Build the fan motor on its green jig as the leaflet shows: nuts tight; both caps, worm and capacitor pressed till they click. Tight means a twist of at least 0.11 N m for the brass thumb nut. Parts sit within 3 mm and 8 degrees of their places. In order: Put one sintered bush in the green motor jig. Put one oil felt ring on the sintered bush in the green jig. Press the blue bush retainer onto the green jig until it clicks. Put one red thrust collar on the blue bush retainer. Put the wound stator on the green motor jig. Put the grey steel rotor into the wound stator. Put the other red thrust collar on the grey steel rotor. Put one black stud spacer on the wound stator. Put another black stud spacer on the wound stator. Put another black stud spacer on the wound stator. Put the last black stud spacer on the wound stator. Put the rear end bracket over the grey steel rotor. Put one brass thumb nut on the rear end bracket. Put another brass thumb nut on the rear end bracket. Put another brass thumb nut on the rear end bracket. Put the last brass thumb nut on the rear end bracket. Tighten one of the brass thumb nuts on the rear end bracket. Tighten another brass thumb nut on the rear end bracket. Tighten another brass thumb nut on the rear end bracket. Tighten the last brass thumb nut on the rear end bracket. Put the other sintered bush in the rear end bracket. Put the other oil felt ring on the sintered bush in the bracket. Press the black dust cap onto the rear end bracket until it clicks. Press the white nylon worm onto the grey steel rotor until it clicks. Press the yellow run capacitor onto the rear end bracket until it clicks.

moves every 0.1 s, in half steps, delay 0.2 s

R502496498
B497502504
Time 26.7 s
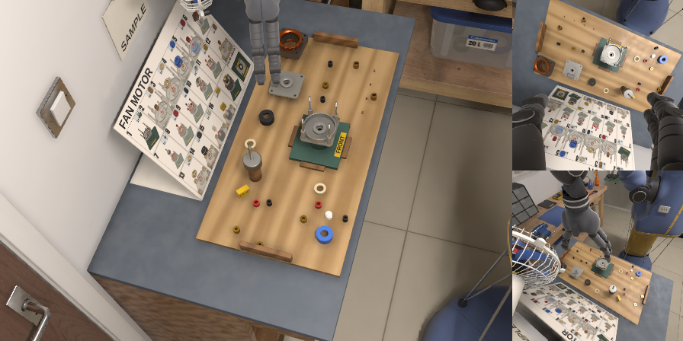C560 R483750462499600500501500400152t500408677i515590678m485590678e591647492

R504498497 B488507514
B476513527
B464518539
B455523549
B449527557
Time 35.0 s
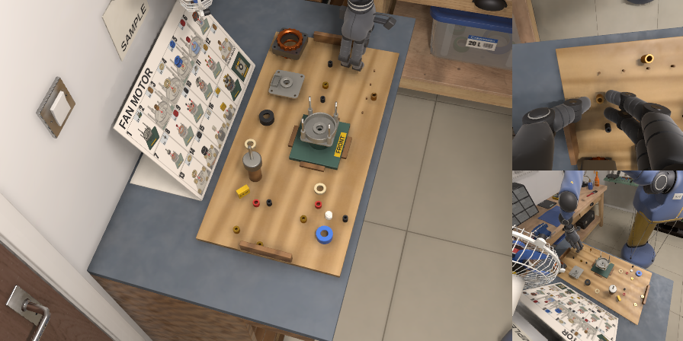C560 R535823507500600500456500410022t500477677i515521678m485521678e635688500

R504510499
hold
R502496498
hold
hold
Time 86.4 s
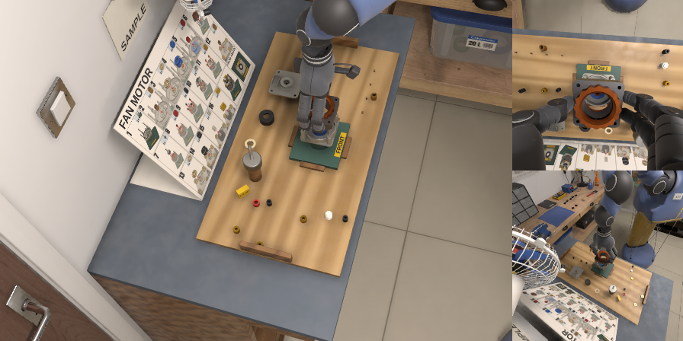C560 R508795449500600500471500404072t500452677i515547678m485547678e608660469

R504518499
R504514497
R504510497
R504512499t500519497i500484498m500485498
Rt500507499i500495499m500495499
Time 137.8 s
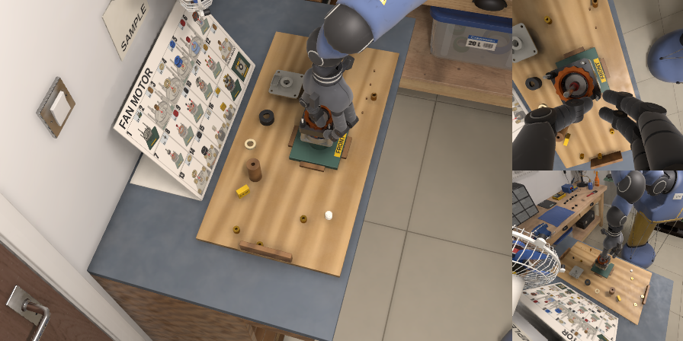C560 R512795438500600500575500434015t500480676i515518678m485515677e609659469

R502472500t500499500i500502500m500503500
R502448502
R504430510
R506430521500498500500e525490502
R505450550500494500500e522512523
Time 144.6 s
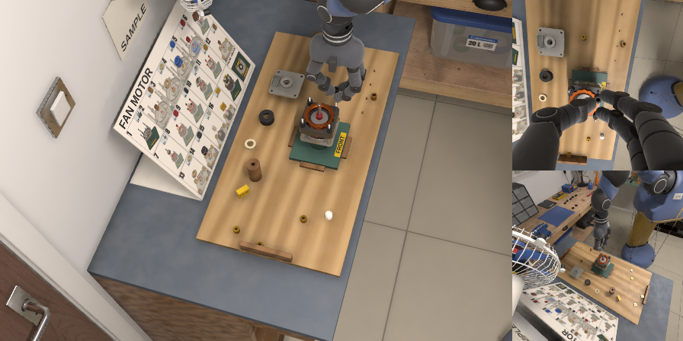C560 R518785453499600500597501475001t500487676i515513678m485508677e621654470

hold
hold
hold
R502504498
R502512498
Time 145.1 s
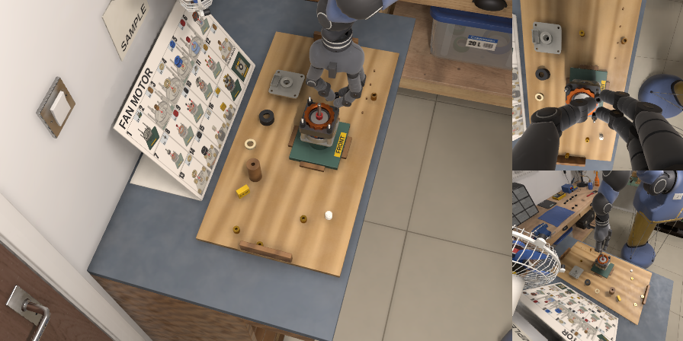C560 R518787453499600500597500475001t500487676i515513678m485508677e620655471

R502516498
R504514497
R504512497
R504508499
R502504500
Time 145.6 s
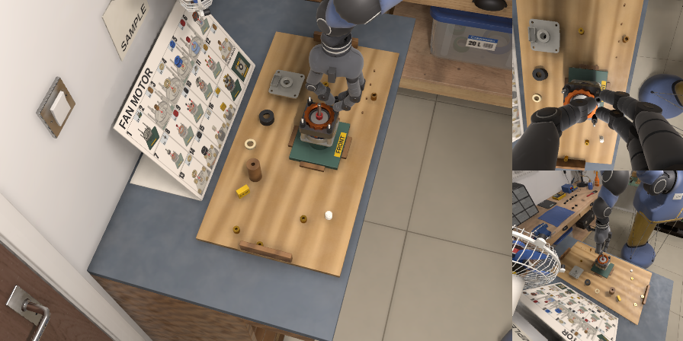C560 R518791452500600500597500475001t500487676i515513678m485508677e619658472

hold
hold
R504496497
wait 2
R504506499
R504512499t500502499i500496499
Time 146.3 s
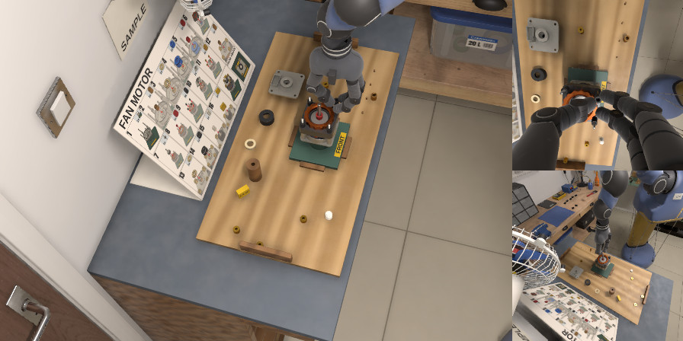C560 R518792452499600500597500475001t500487676i515513678m485508677e618658473

R504510499t500501500i500499500
Rt500499500i500501500m500501500
Rt500498500i500502500m500503500
Rt500497500i500504500m500504500
R502496500t500496500i500505500m500505500
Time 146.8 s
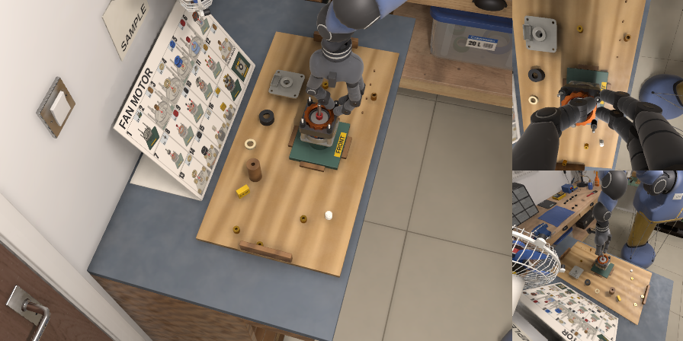C560 R518795452500600500597500475005t500484677i515514679m485509677e618659474

Rt500495500m500507501
Rt500497500m500507501
hold
Ri500500499
hold
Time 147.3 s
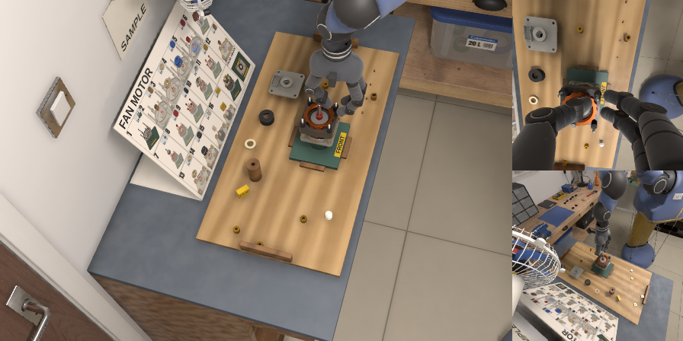C560 R518795453500600500597500475016t500480677i515518679m485518678e618659474

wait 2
R502472498t500492500i500508500m500508500
R502446500t500484500i500517500m500517500e511476482
R495434509t500477500i500524500m500524500
R484446525t500475499i500526500m500527500e498502500
R461482553500502500500t500478499i500522500m500522500e473536523
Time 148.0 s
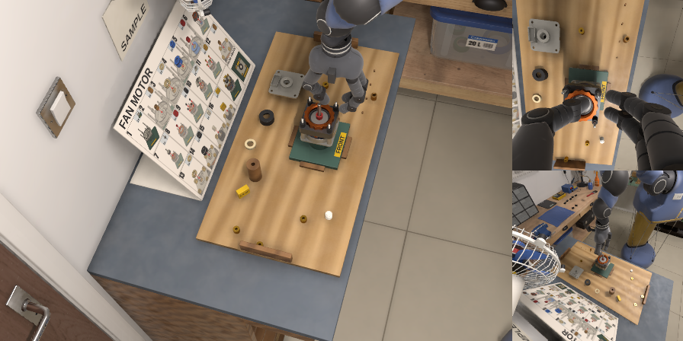C560 R518788453499600500597501475038t500469677i515529678m485529678e620654470

R444522577500504500500m500514500e447550523
R437554584
R439570582502502500500
R443576579502504502500
R446576576
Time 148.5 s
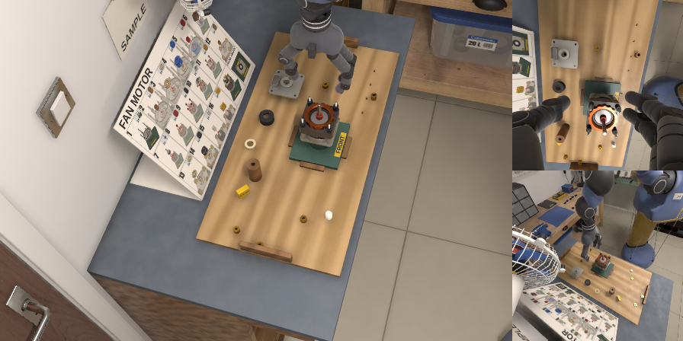C560 R505791470500600499596500474089t500443676i515554678m485555678e609665474

R451572571502504502500
R456566564
R466556549
R479546530
R491532516501502504500
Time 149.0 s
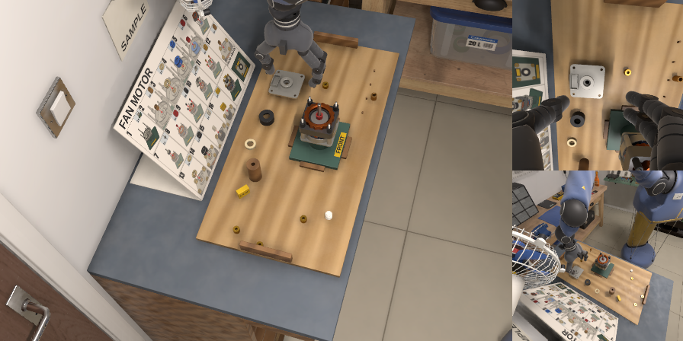C560 R491810489501600499596499471089t500443676i515555678m485555678e594679476

R499524506
R502512502
hold
hold
hold
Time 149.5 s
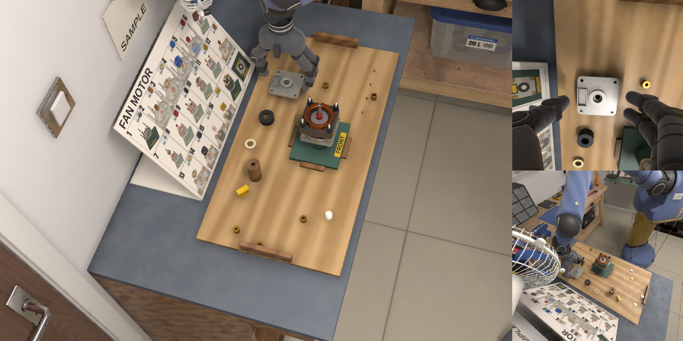C560 R489817492500600500595500470089t500443676i515555678m485555678e592683478

R502508500
R502518500
R504524499
R504522499
R504518499
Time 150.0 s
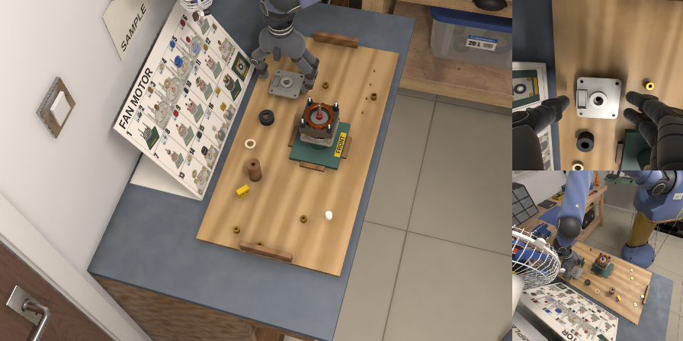C560 R489821492499600500595500470089t500443676i515555678m485555678e591685478

R504512499
hold
R502498498
hold
hold
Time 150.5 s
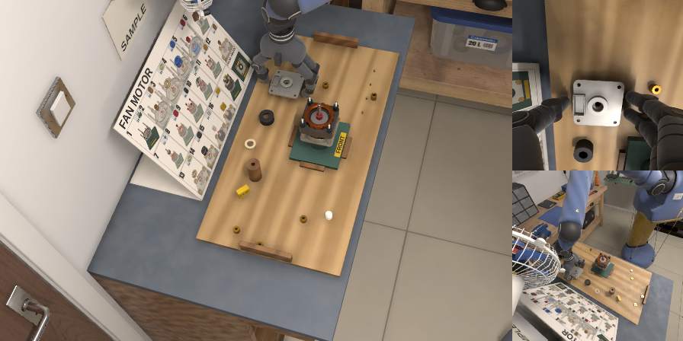C560 R489825492499600500595501470089t500443676i515555678m485555678e590687479

Rt500505501i500496500m500496500
Rt500506501i500495500m500495500
Rt500505500i500495500
Rt500505500i500495500m500495500
Rt500505500i500495500m500495500
Rt500505500i500495500m500495500
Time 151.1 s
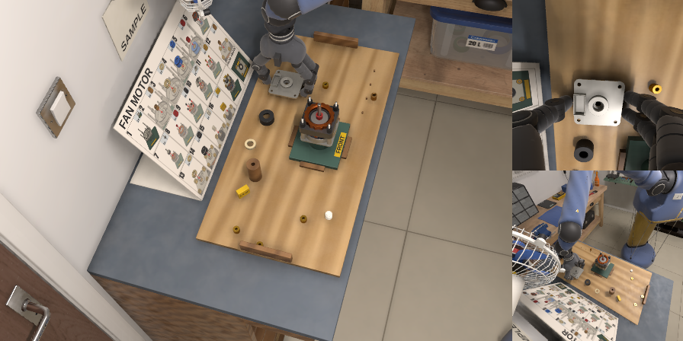C560 R489825492499600500595501470079t500449677i515550678m485551678e590687479

Rt500503500i500498500m500498500
Rt500510498i500492499m500492499
Rt500518497i500486498m500486498
Rt500521496i500484498m500484498
R504492499t500521496i500483498m500483498
R504480499t500521496i500483498
R503464495
R508442486
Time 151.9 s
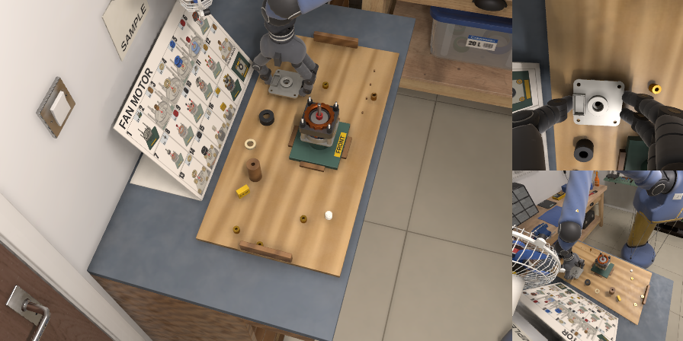C560 R489823492499600500595501470072t500453676i515547678m485547678e591686479

R514422475
R523408455
R530400440
R535398433
R534400429
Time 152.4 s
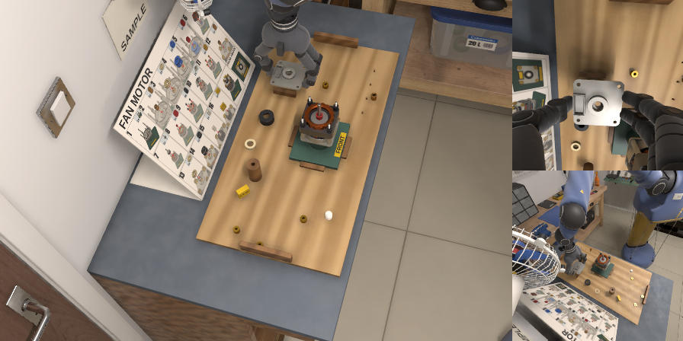C560 R493804483499600500595501470072t500453676i515547678m485547678e599674476

R537408423
R541418418
R544444411
R544468411500500498500
R538492425
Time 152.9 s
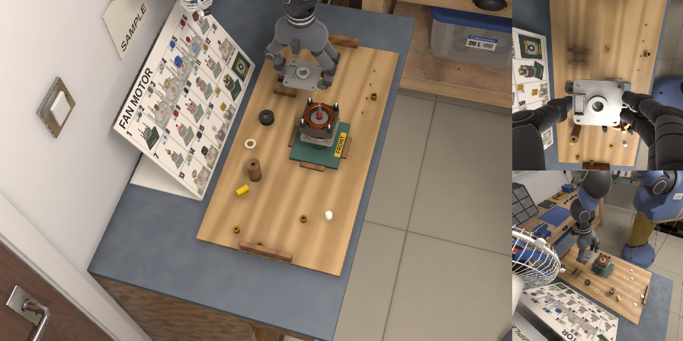C560 R502782463498600500595502470072t500453676i515547678m485547678e611660471

R527502443
R518512464
R513516480
R507510491
hold
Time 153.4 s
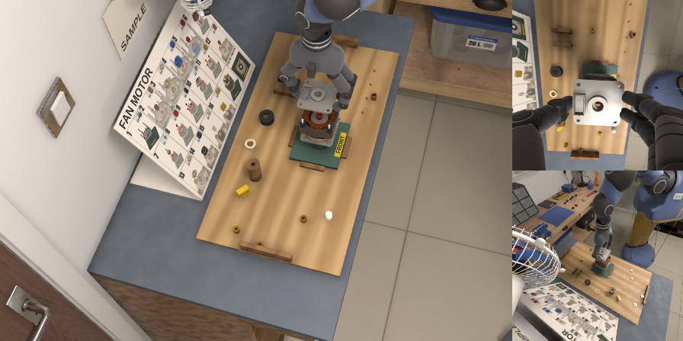C560 R508784450499600501595501470072t500453676i515547678m485547678e613660472

R504496497
hold
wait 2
R502506498
R502516498
R504526497
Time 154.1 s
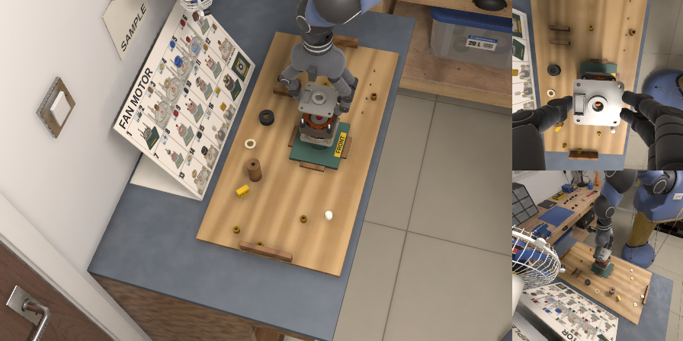C560 R508785449499600500595501470072t500453676i515547678m485547678e612660472

R504530497
R502528500
R502522500
R504516499
R504510497
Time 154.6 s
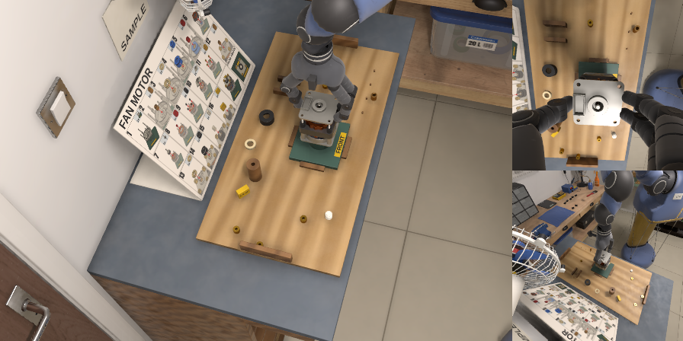C560 R508793449500600500595500470072t500453676i515547678m485547678e610664474

R502504498
hold
hold
R504494499
R504496499
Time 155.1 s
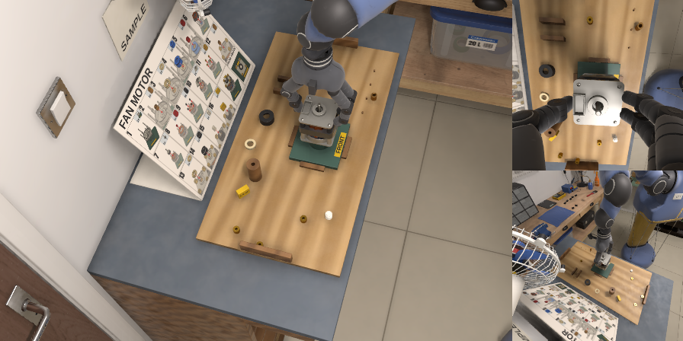C560 R508795449499600500595501470072t500453676i515547678m485547678e609666475

R504504499
R504514499t500516498i500487499m500487499
Rt500505500i500496500m500496500
R502502500t500499500i500501500m500501500
Rt500498500i500502500m500502500
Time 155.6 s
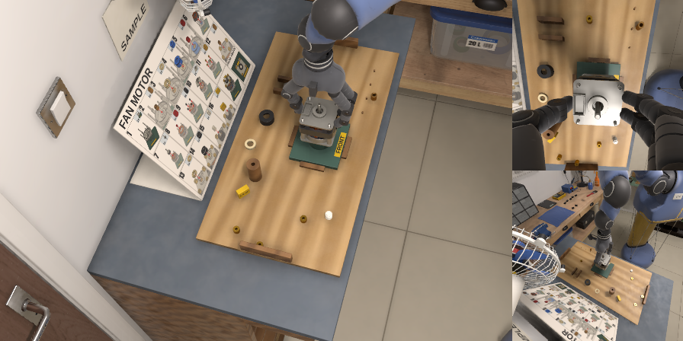C560 R508797449499600500595501470074t500452677i515548678m485548678e608667476

Rt500497500i500503500m500503500
Rt500496500i500504500m500504500
Rt500495500i500505500m500505500
R504496497i500503500m500503500
Rt500498500
hold
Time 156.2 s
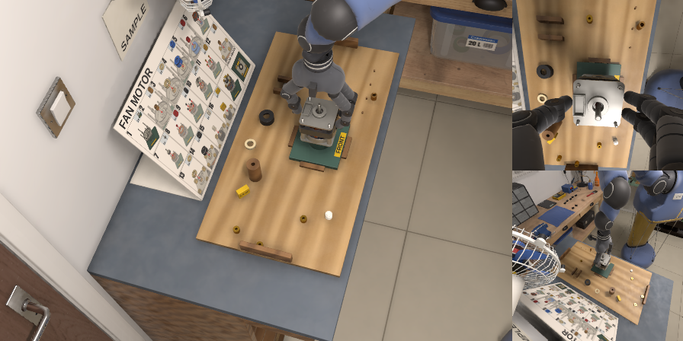C560 R508798449499600500595501470085t500446677i515553678m485553678e608667476

hold
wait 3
R502480500
R502460500e506482487
R504442497
R504436497
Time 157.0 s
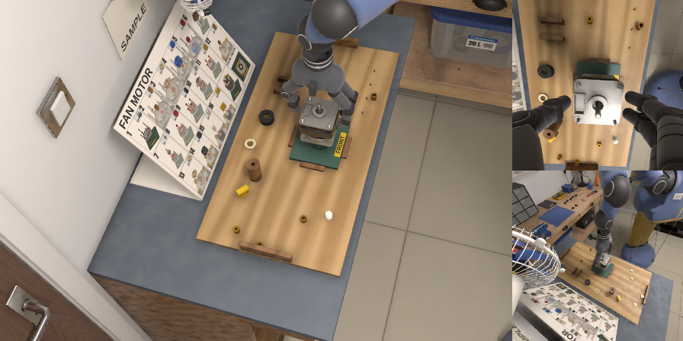C560 R508794449499600500595501470086t500445677i515553678m485553678e610665474

R502440500
R502450502
R502470500
hold
hold
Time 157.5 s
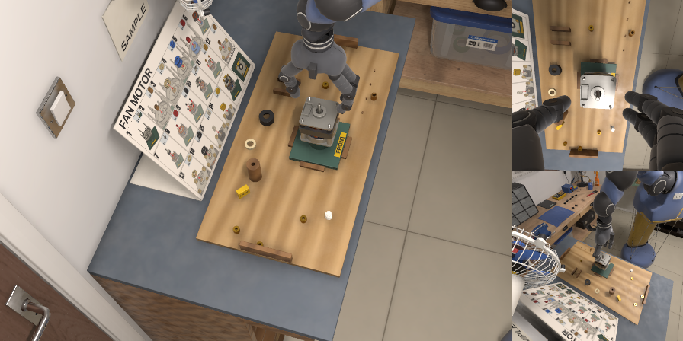C560 R508781449499600500595501470086t500445677i515553678m485553678e614658471

hold
hold
Rt500494502i500506501m500505501
Rt500483503i500518502m500517502
Rt500473502i500524502m500524502
Rt500471499i500529499m500530499
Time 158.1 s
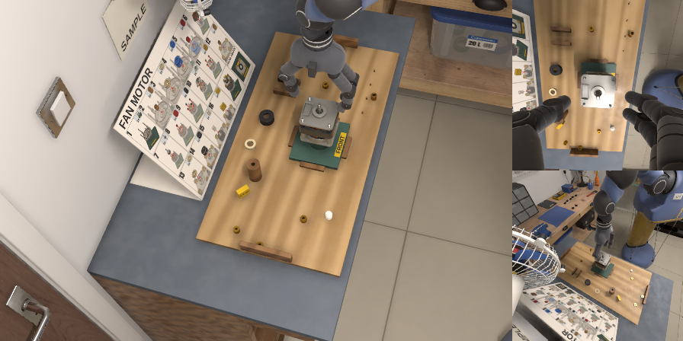C560 R508781449499600500595501470100t500438679i515561680m485560680e614658470

Rt500483498
Rt500491498i500511498m500511498
Rt500495498m500503499
Rt500497499
R504494499500498500500t500504500i500496500m500496500
